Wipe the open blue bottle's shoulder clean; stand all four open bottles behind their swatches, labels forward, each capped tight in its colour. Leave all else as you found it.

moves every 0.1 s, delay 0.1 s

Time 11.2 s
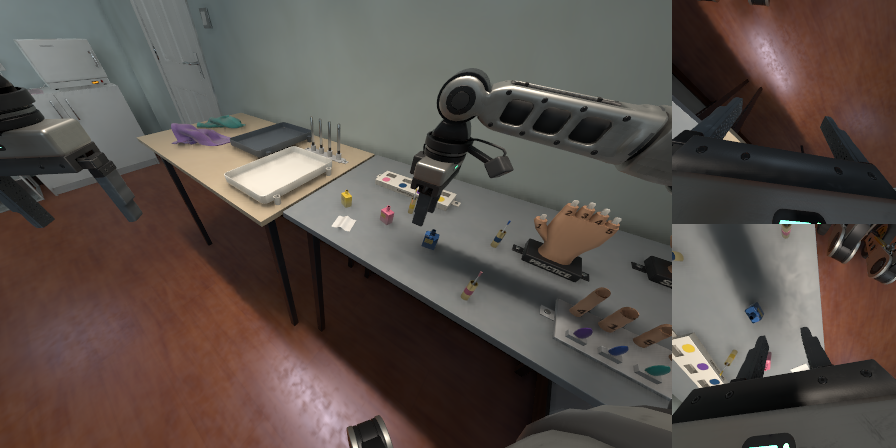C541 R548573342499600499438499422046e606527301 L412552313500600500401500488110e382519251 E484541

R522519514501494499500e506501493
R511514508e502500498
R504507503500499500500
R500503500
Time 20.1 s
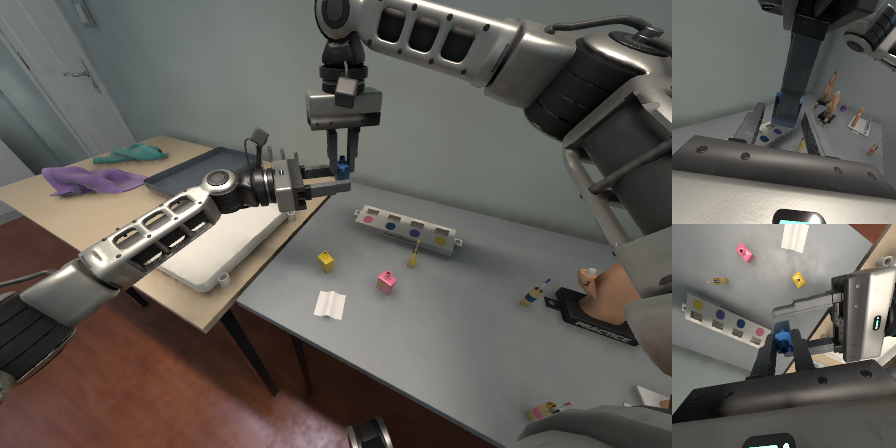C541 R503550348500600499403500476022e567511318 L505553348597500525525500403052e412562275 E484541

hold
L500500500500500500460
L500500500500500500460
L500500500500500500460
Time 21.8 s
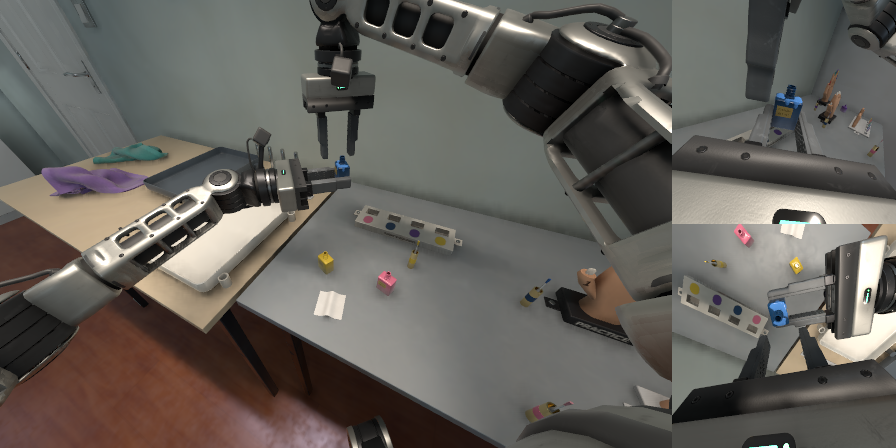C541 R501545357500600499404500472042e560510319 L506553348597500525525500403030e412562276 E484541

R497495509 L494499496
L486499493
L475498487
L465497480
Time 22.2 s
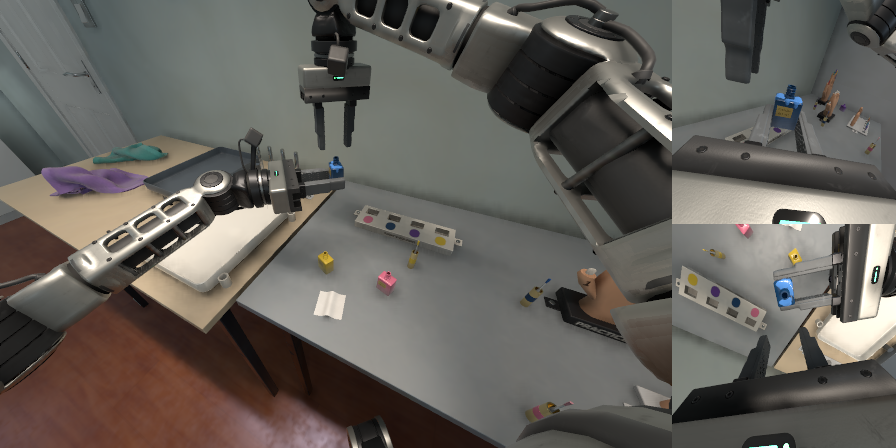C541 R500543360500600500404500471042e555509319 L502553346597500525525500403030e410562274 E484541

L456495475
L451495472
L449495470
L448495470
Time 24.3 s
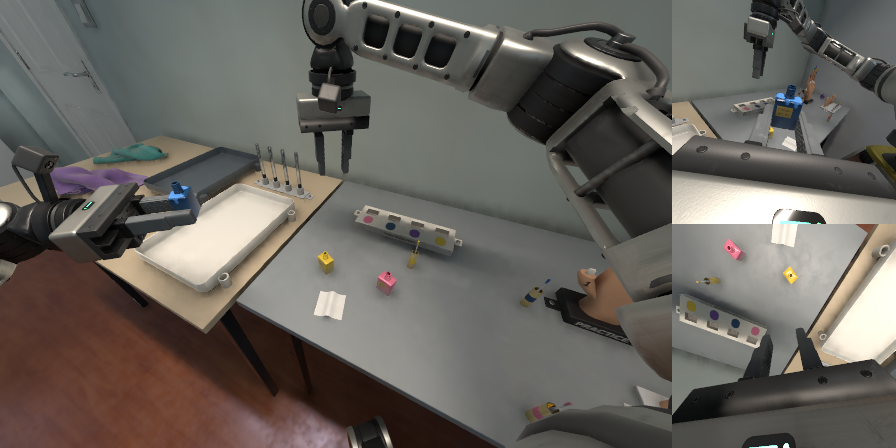C541 R499555345500600501401501485034e566514319 L450548316597500525525500403030e382565234 E484541

R498536452499513500500
R498536452500513500500
R498536453500513500500
R498535457499512500500
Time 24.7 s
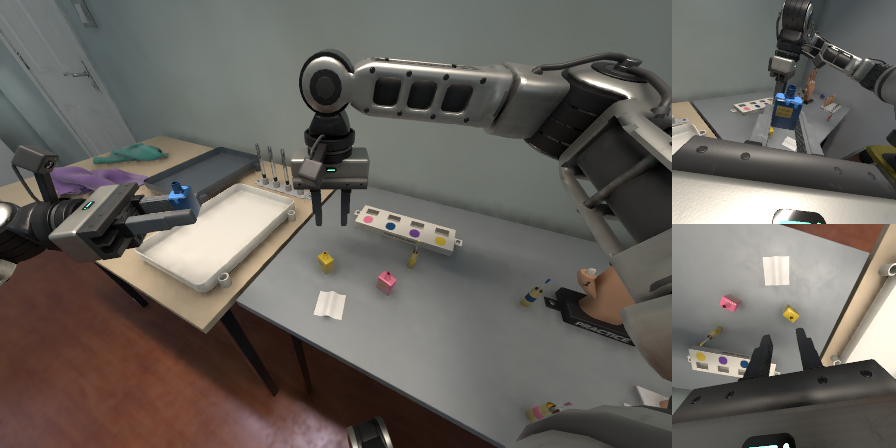C541 R498570324501600501400501504034e570519320 L450548316597500525525500403030e382565234 E484541

R498533464499511501500e498511502
R499528473499508501500e497507501
R499522481500505500500e497508502
R499514491500503500500e497505501
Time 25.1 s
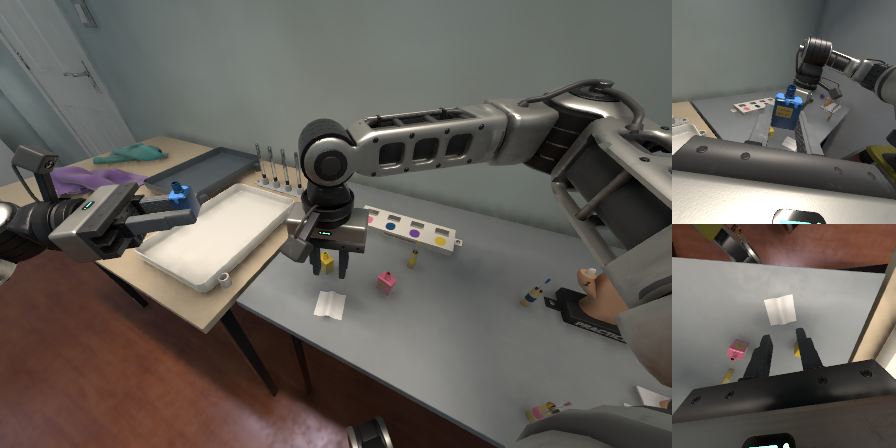C540 R498582311500600500401500517034e570522320 L450548316597500525525500403030e382565234 E484541

R499507497e500504501
R500503500e499501500
hold
hold
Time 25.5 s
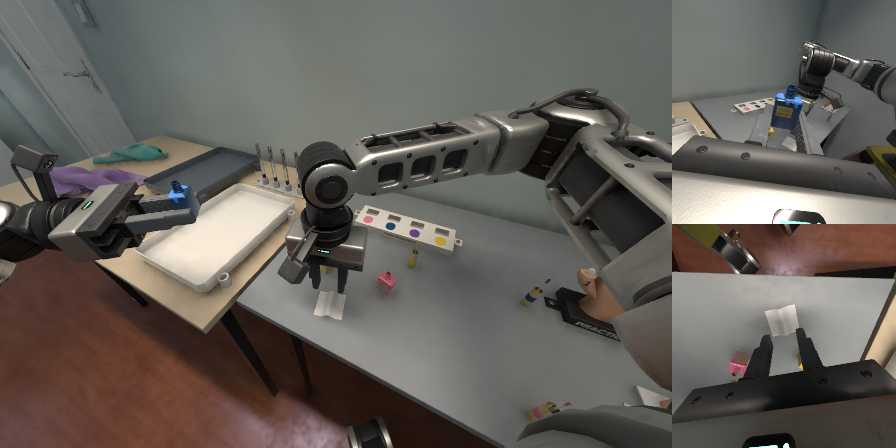C541 R498586309500600500402500520034e569524320 L450548316597500525525500403030e382565234 E484541

hold
R501505500
R501512499
R501521498
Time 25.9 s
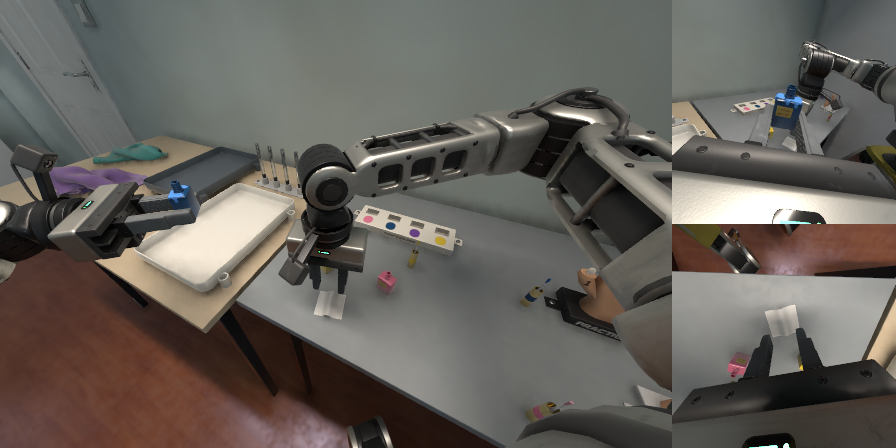C541 R498587309500600500402500520034e569524320 L450548316597500525525500403030e382564234 E484541

R501527499
R501526499
R500521500
R500514500
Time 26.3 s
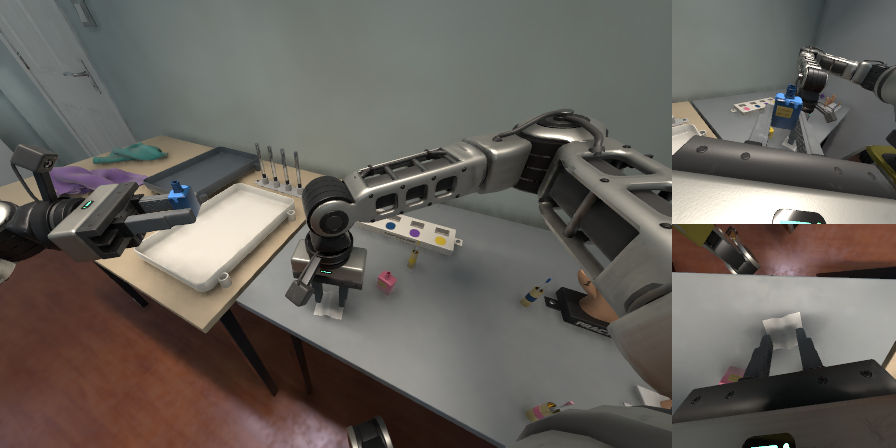C541 R498598308500600500402500520034e568530321 L450548316597500525525500403030e382564234 E484541

R500508500
hold
hold
R500500500500500500490
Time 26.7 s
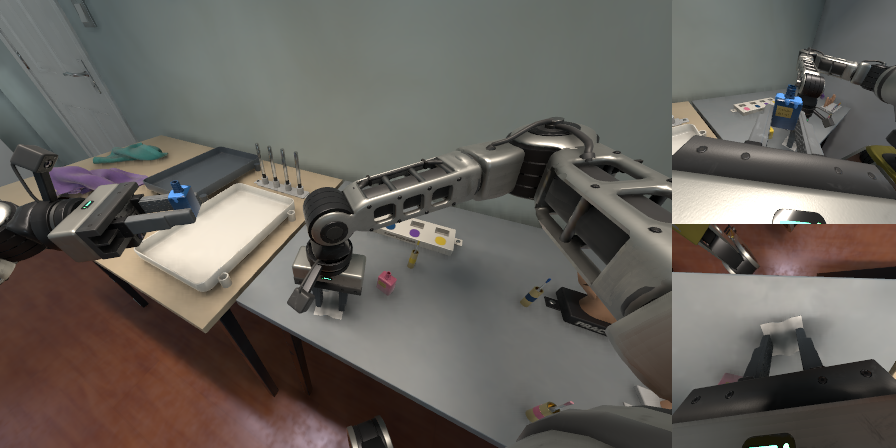C541 R498601308500600500402500520034e568532321 L450548316597500525525500403030e382564234 E484541

R500500500500500500490
R500500500500500500490
R500500500500500500490
R500500500500500500493
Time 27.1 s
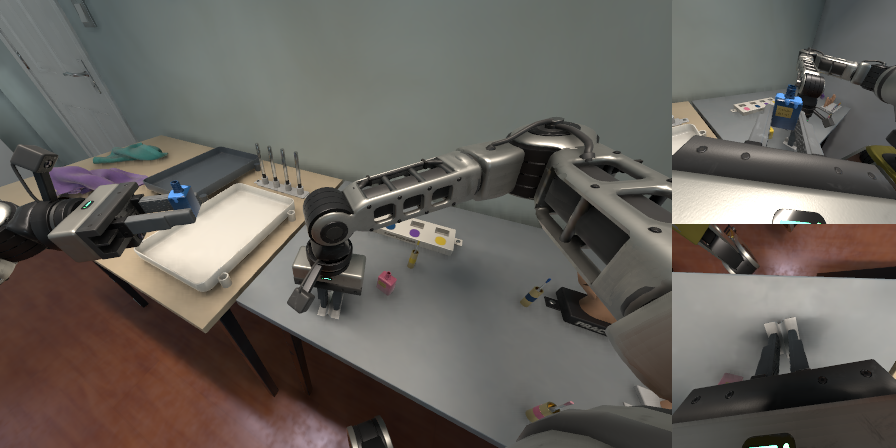C541 R498601308500600500402500520014e568532321 L450548316597500525525500403030e382564234 E484541

R500500500500500500493
R500500500500500500495
hold
hold
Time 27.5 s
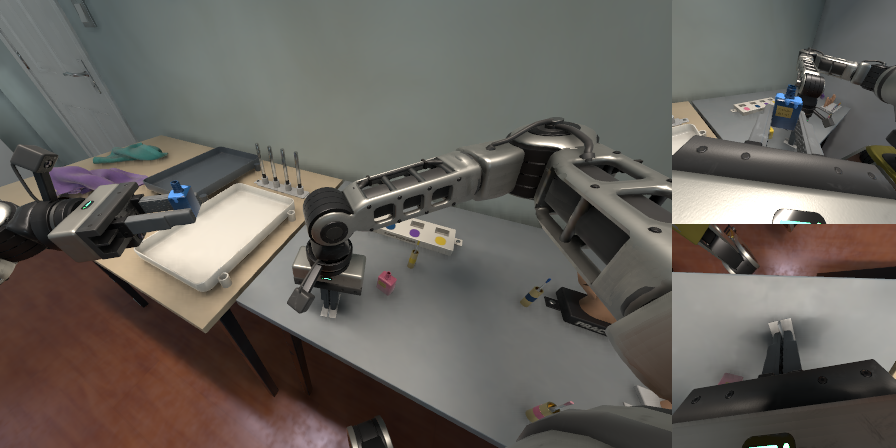C541 R498601308500600500402500520002e568532321 L450548316597500525525500403030e382564234 E484541

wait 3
R500492500 L504501505
R500482500 L509502510
R499469501500501500500 L516504516
R497459503500504499500 L522505522
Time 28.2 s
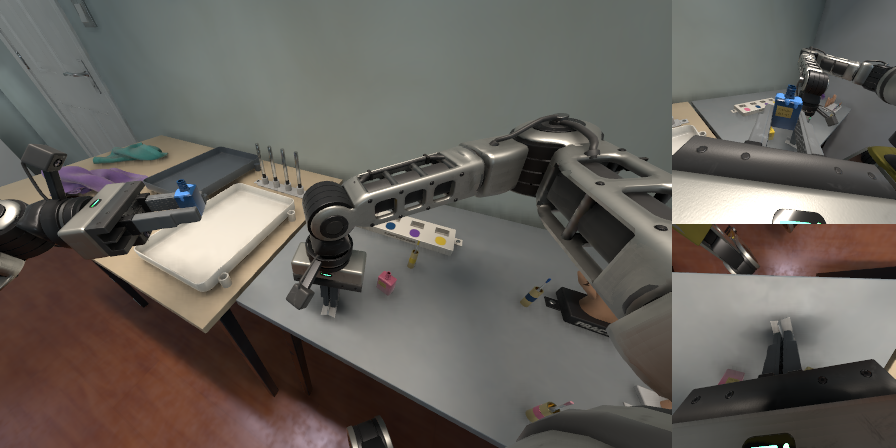C541 R498596308500600500402500520002e569528321 L453548319597500525525500403030e384566238 E484541

R491451508500510500500 L528506529
R485449513500517500500e490472499 L532507533
R479450519500525500500e482470498 L530507531
R475453523500530500500 L525506526
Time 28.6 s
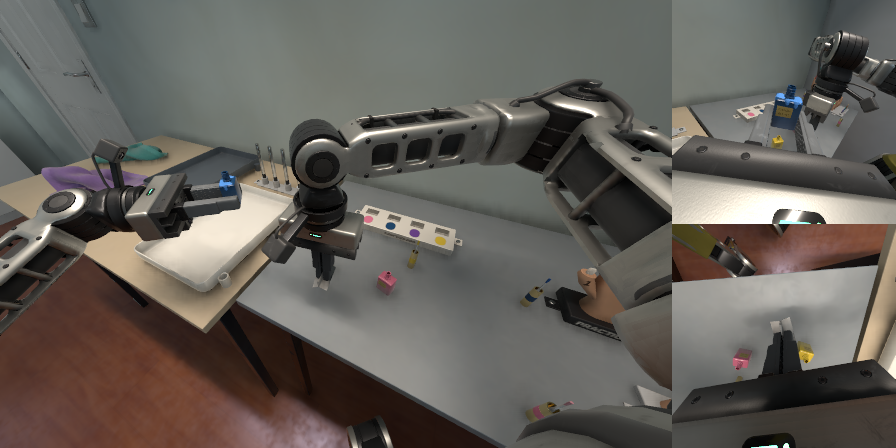C541 R495578312500600500406500533002e566521320 L463551330597500524524500403030e390568249 E484541

R473454525500532500500 L518505520
R472454525500533500500 L512503513
R472453525500534500500 L506501506
R472455525501533500500 L502500502
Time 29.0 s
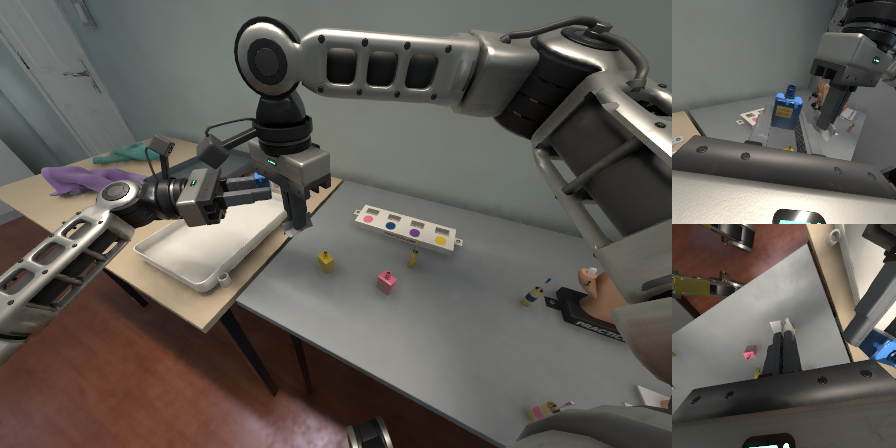C541 R484557322500600499430501572002e555509319 L472553338597500525525500403030e397569258 E484541

R476462523501529500500
R480472519501524500500
R487484513500517500500
R492493508500510500500
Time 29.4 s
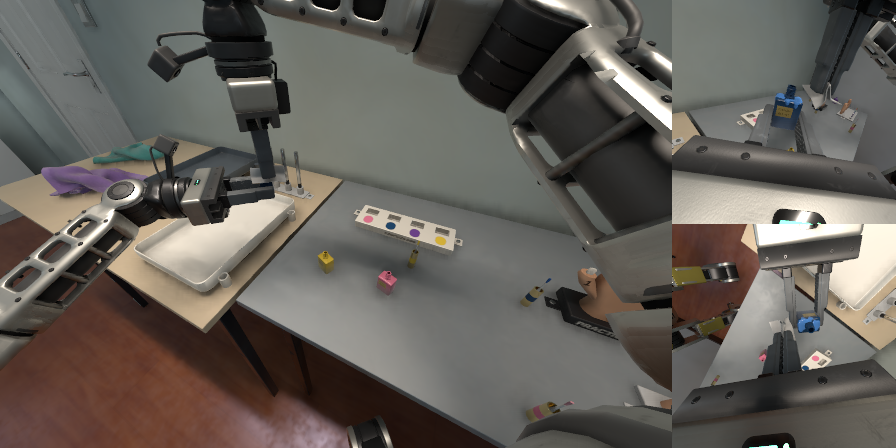C541 R473541331501600500467501594002e542502315 L472553339597500525525500403030e398569259 E484541

R497498504
R499500501501501500500
hold
hold
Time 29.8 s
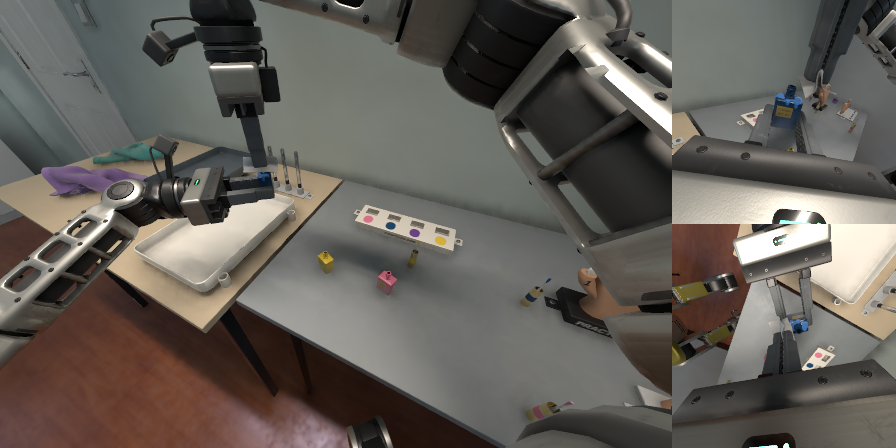C541 R471539333501600500475500597002e538501314 L472553339597500525525500403030e398569258 E484541

R504511502e507502503
R507521504e511506505
R502518503
R494508500
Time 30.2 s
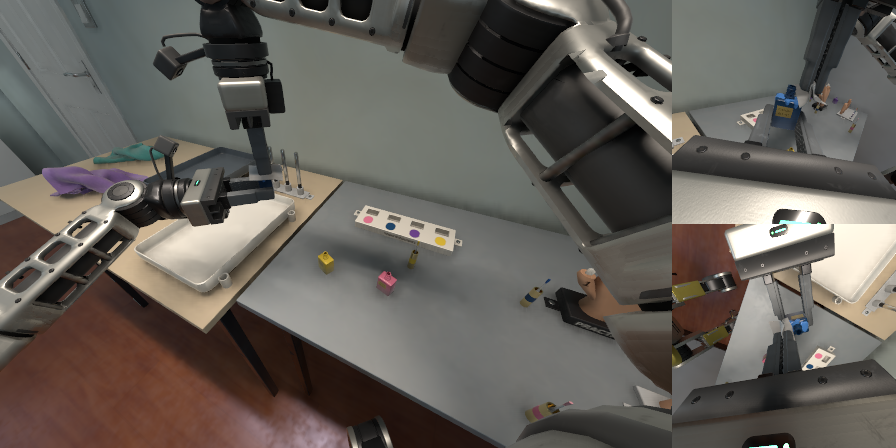C540 R473544334501600500475500597002e541502315 L472553339597500525525500403030e398569258 E484541

R488502497
R490501497
R498501499 L500499500
R507501502
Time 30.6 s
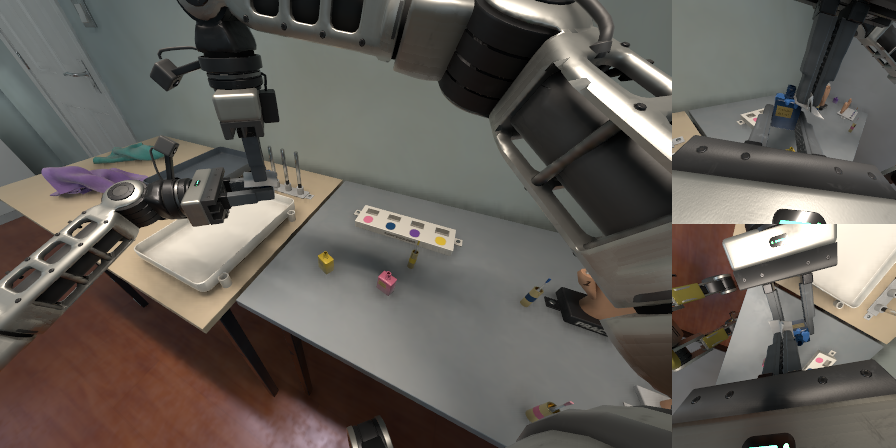C541 R469546333501600500475500597002e538503315 L472553339597501525525500403030e398569258 E484541

R512501503
R511501503
R503501501
R494501498
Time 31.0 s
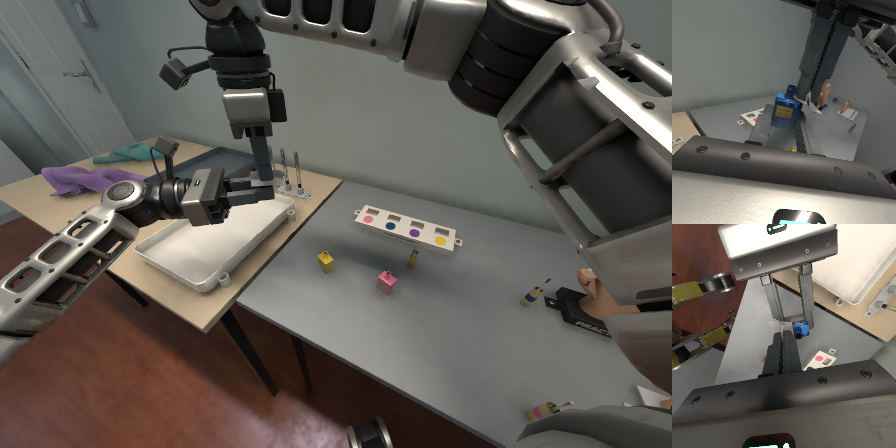C541 R473546334500600500475500597002e541503316 L472553339597501525525500403030e398569258 E484541

R489501497
R490499497
R494490497
R497481497
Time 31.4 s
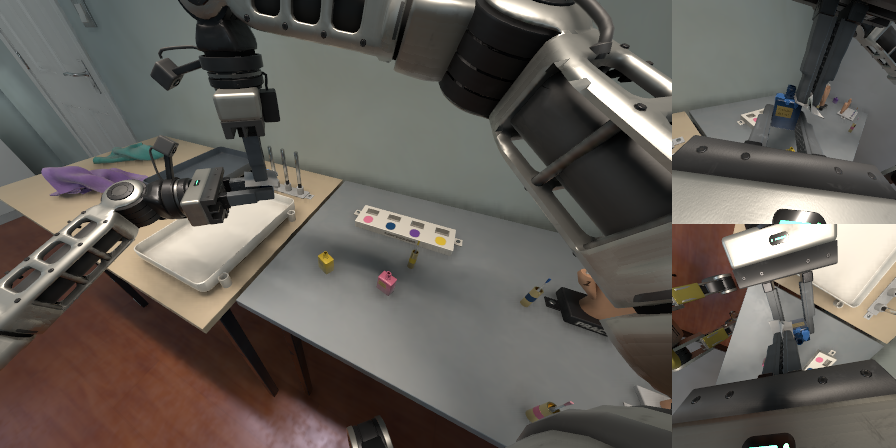C541 R469545333501600500475500597002e537503315 L472553339597500525525500403030e398569258 E484541

R497481500
R494488504
R492498506
R491505505
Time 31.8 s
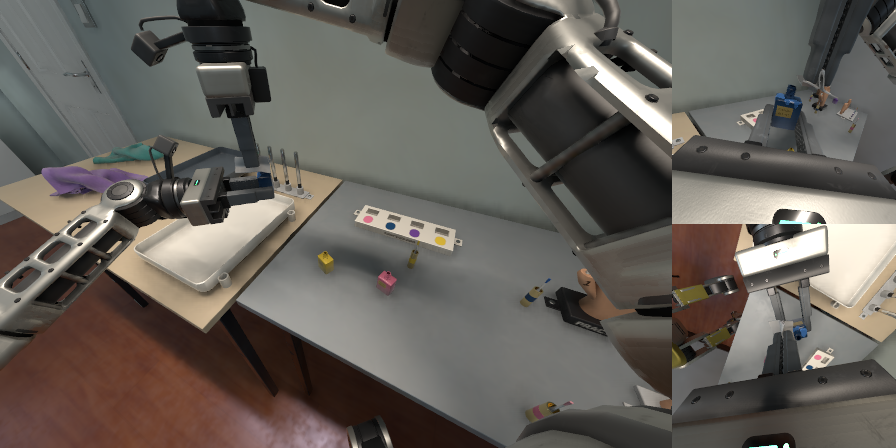C541 R468539333500600500475500597002e534501313 L472553339597500525525500403030e398569258 E484541

R495515503
R500520503
R501516506
R499506509
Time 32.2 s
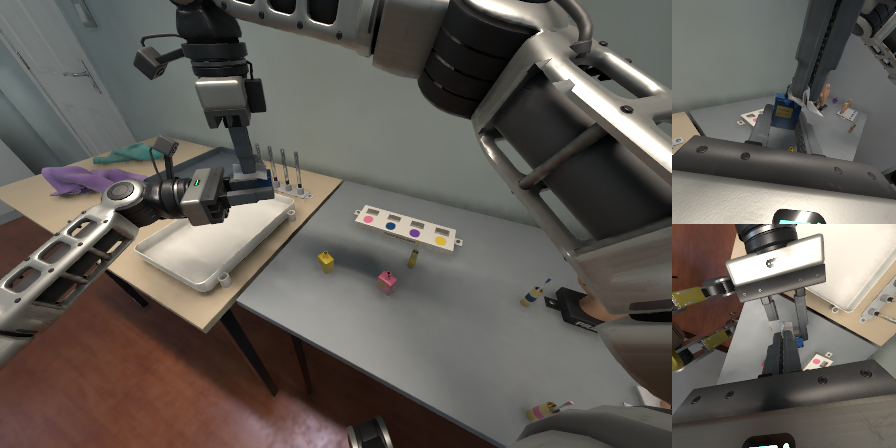C541 R466544335501600500475500597002e533504314 L472553339597500525525500403030e398569258 E484541

R497501511
R498501510
R500501502e500497499
R502500494
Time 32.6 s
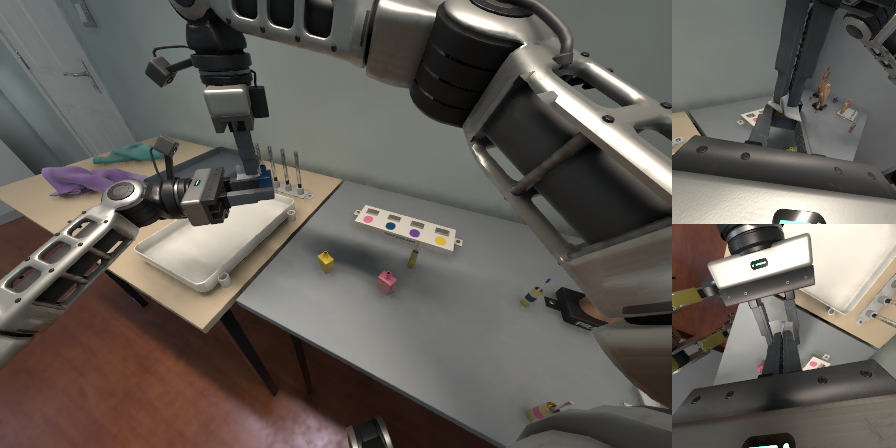C541 R465545339501600500475500597002e530505314 L472553339597501525525500403030e398569258 E484541

R503500489
R503501489
R501500498
R498500506
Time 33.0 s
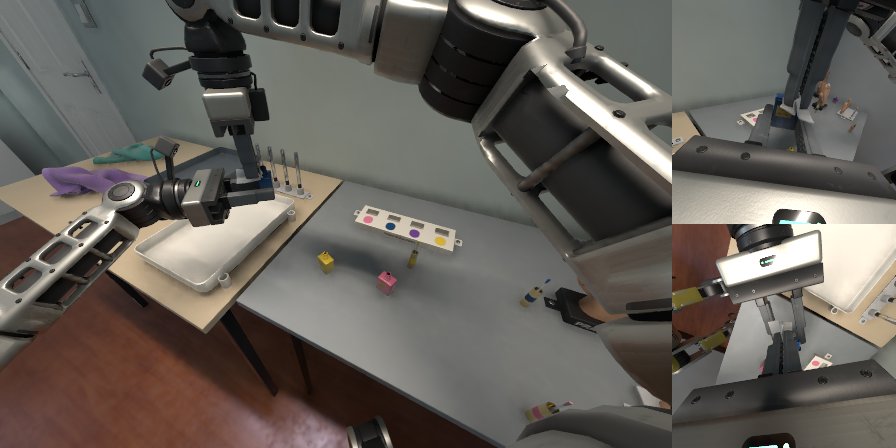C541 R466546335501600500475500597002e533504314 L472553339597500525525500403030e398569258 E484541

R497501511
R497499511
R497490507
R497481502
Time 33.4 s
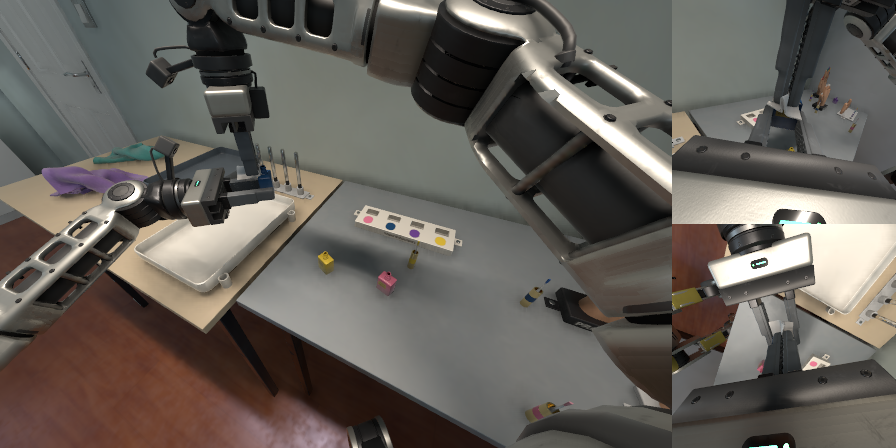C541 R465546339501600500475500597002e530505313 L472553339597500525525500403030e398569258 E484541

R500481502
R504488506
R505498509
R505506509
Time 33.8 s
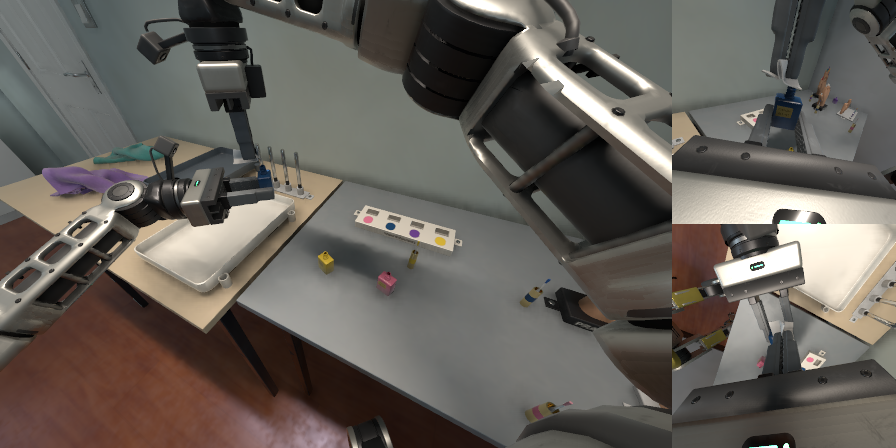C541 R465539341500600500475500597002e528502311 L472553339597500525525500403030e398569258 E484541

R504516505
R503521500
R505516499
R508507501
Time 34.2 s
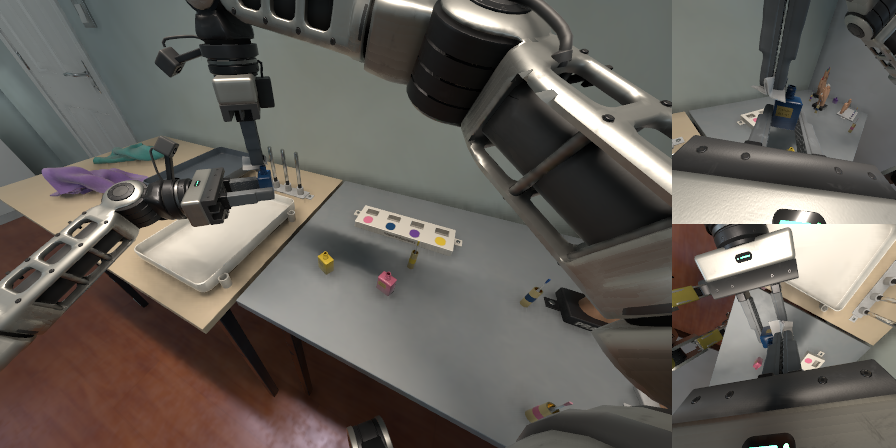C541 R467544343501600500475500597002e530505313 L472553339597500525525500403030e398569258 E484541

R510501503
R510501503e510496501
R503501501e502498500
R494500498e494500498
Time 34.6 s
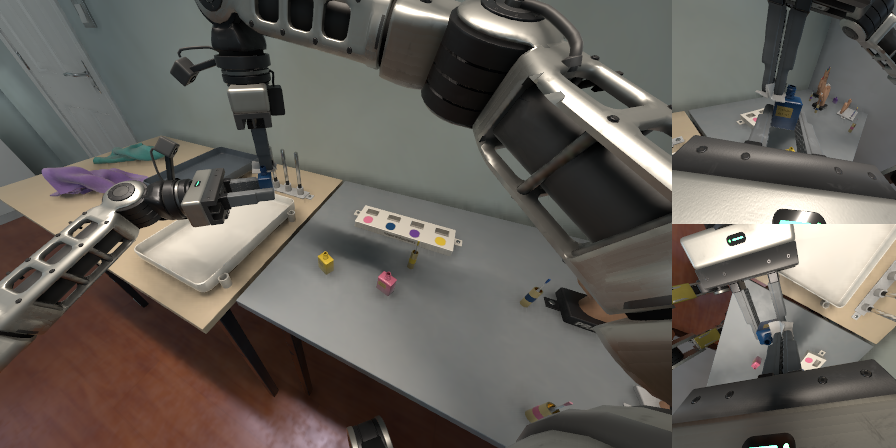C541 R470546344500600500475500597002e535505315 L472553339597501525525500403030e398569258 E484541

R488501497e488501497
R488501497e488500496
R497501499
R506501501
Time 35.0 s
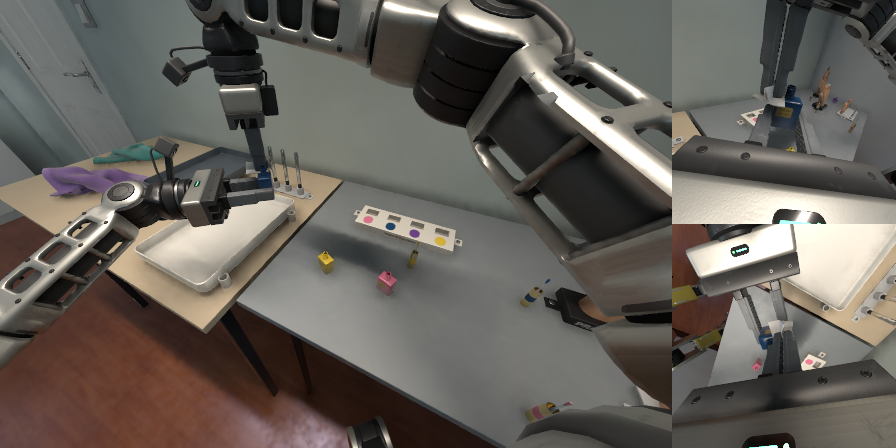C541 R467546343501600500475500597002e531505314 L472553339597500525525500403030e398569258 E484541

R511501503
R510499503
R506490503
R502480503
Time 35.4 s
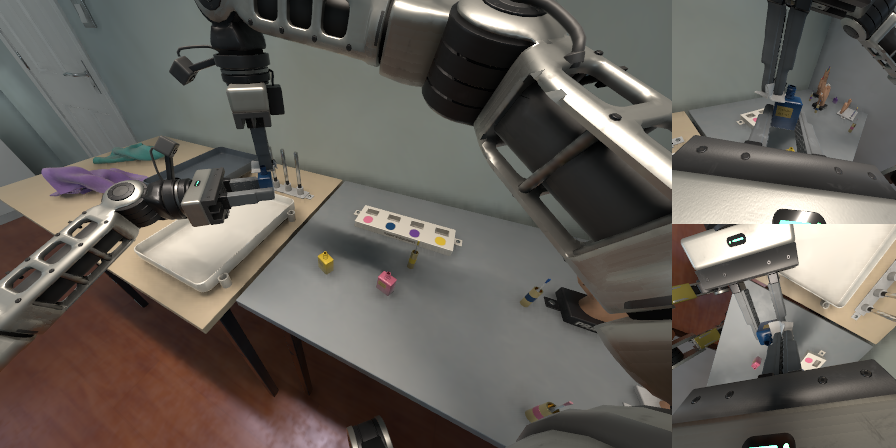C541 R470546344500600500475500597002e534505315 L472553339597501525525500403030e398569258 E484541

R500477504
R500481504
R500489503
hold
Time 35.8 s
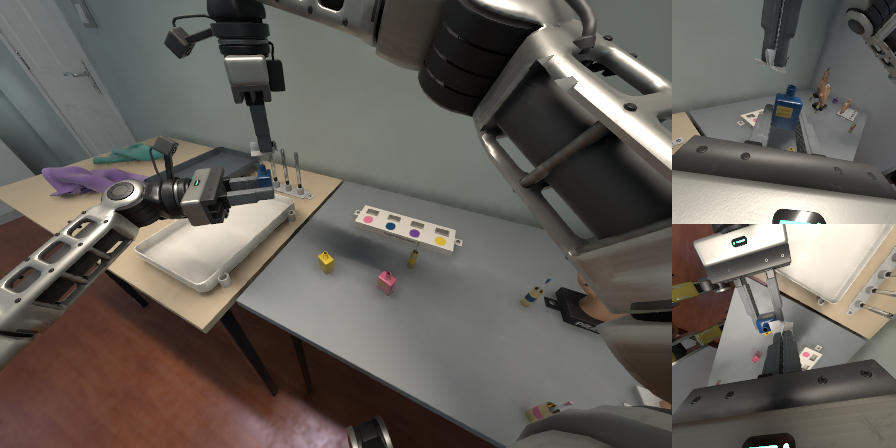C541 R471537345500600500475500597002e532502313 L472553339597500525525500403030e398569258 E484541

R500500501
hold
R501501500 L499500500
R503505496500498500500 L494500498
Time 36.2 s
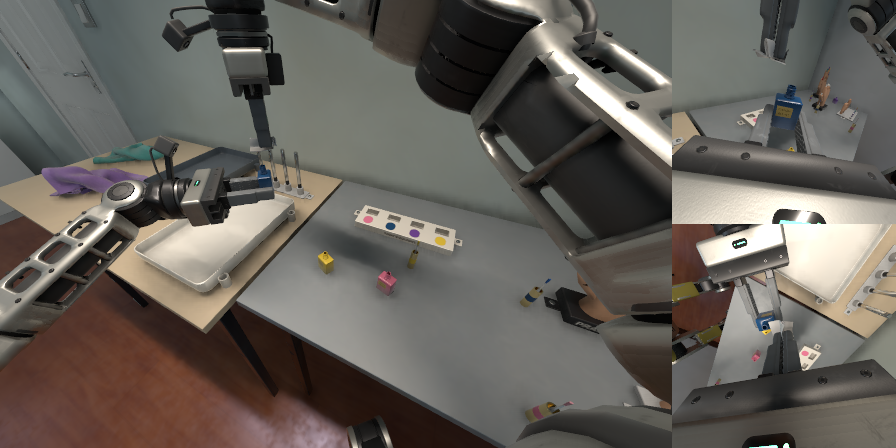C541 R471536346501600500475500597002e531502312 L472553339597500525525500403030e398569258 E484541

R505510493500494500500 L486500496
R509518488500489501500 L477500493
R512525483499485500500 L469499491
R517532477499481500500e533511510 L465500490
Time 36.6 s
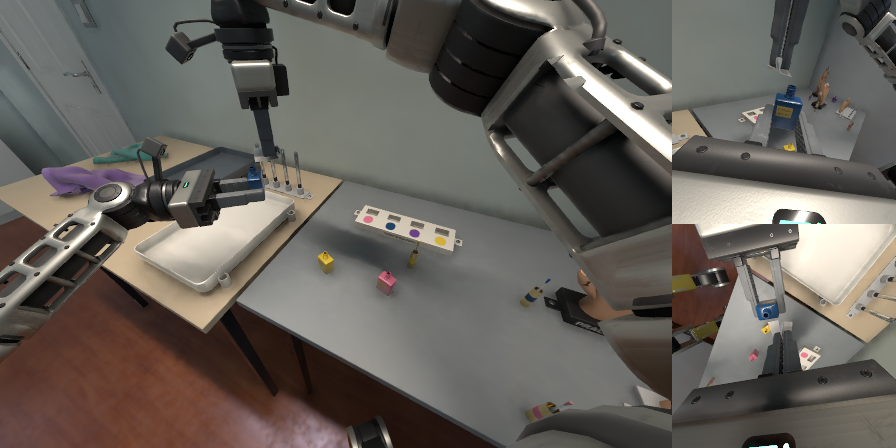C541 R473541343500600500467500594002e537503315 L467553337597500525525500403030e395569256 E484541

R520539472499477500500e536513509 L466500490
R523543470500474500500 L473500492
R523545469500472500500 L482500495
R523545468499472500500 L491500497e495495496
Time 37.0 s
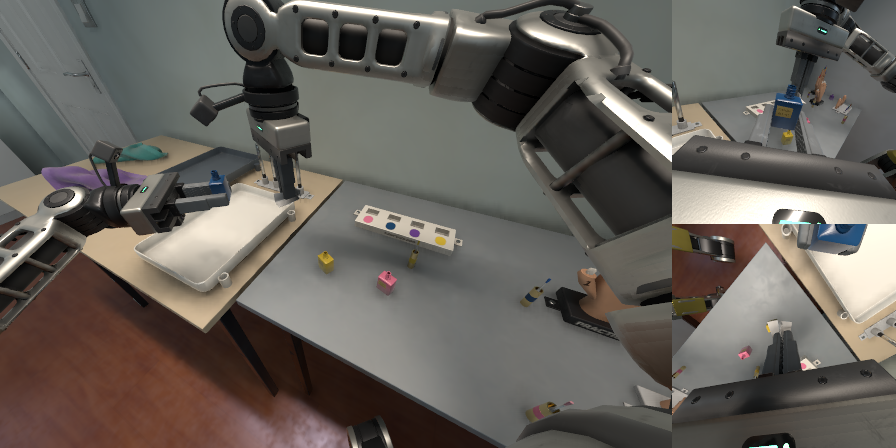C541 R481556332500600500439500579002e552509319 L453553333597500525525500403030e390568250 E484541

R523545468499473500500 Le497496498
R522545468499473500500
R521545470500474499500
R519543475500478499500
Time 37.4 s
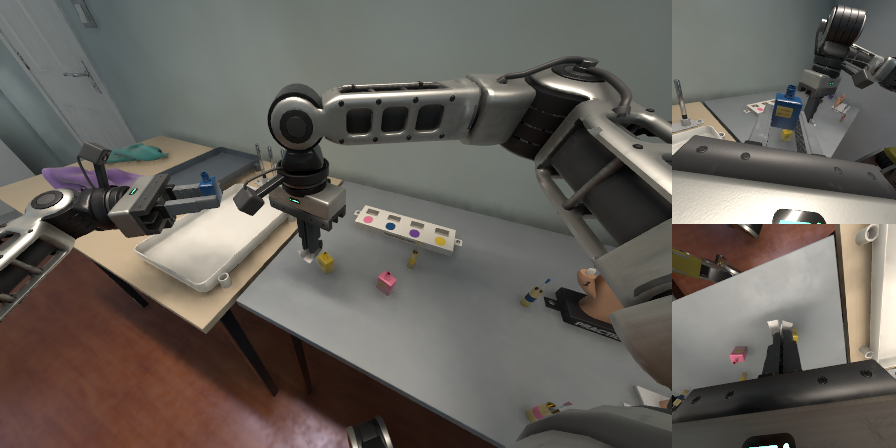C541 R491576319500600500412500548002e563519321 L451553332597500525525500403030e389567249 E484541

R515540480500483500500
R511535485499488500500e506514500
R507529490500492500500e502512500
R503521495500495500500e501511501
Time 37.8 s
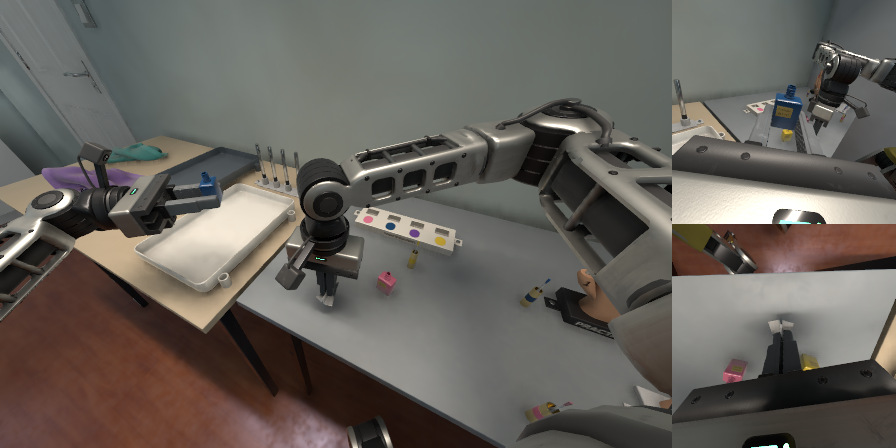C541 R497593310500600500403500524002e568527321 L451553332597500525525500403030e389567249 E484541

R501514499e500507500 Le500499500
R500507501
R500504500
R500500500
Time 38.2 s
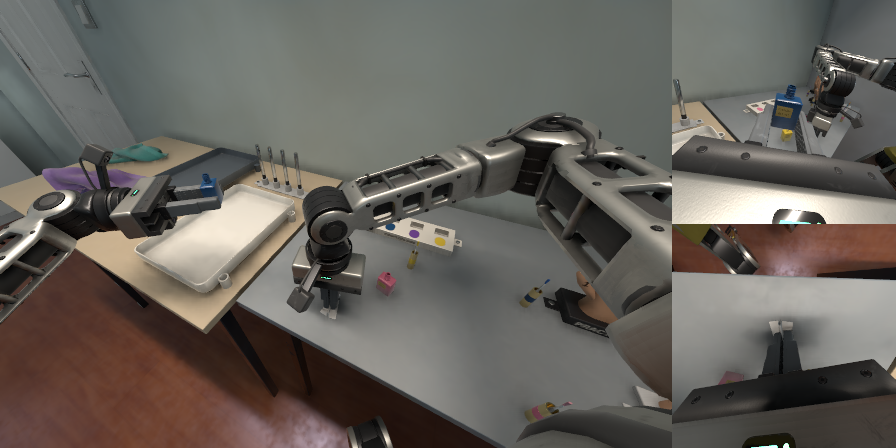C541 R498600308500600500402500519002e568530321 L451553332597500525525500403030e389567249 E484541

L500500500
hold
R500500500500500500532
hold
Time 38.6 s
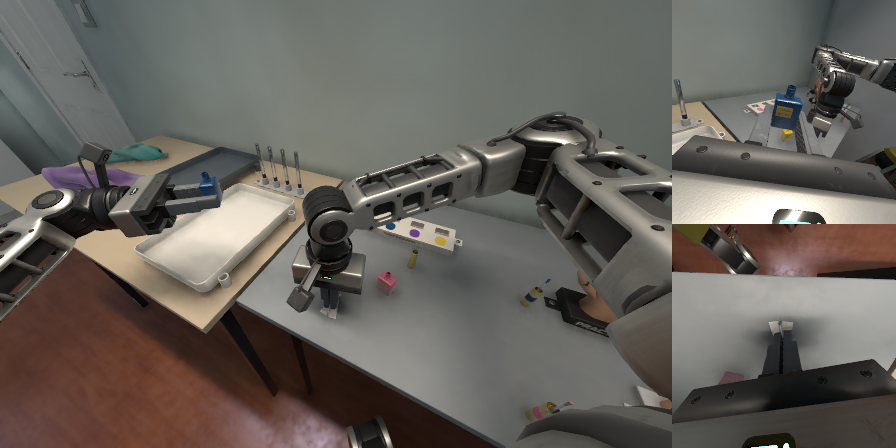C541 R498600308500600500402500519002e568530321 L451553333597500525525500403030e389567249 E484541

hold
hold
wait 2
R500493500
R500483500
